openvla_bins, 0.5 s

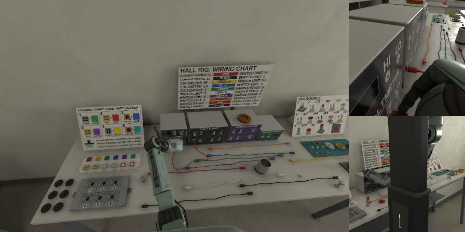R 6 197 955, -2 30 95, 100 -2 3, 0, tips 19 42 148, 25 67 151, 8 54 76, -13 51 68. Base. Head 86 42. Camera 841, 0 -74 -67

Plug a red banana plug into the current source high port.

126 125 133 128 128 128 0 131 139 121 131 117 120 128 128 127 128 129 128 128 128 128 128 128
